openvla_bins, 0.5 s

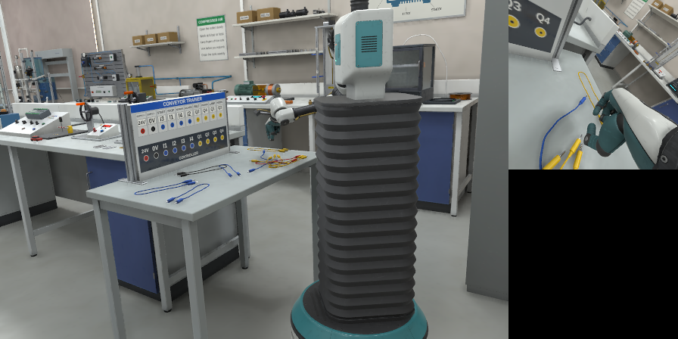R 82 -147 2170, 0 94 35, -18 -34 92, 8, tips 18 31 106, 18 63 108, 6 43 75, -10 40 66, -22 39 60. Base. Camera 1256, -6 -97 -25

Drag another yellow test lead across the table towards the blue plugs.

131 137 104 121 63 100 21 128 128 128 128 128 128 128 128 128 128 128 128 128 128 128 128 128 128
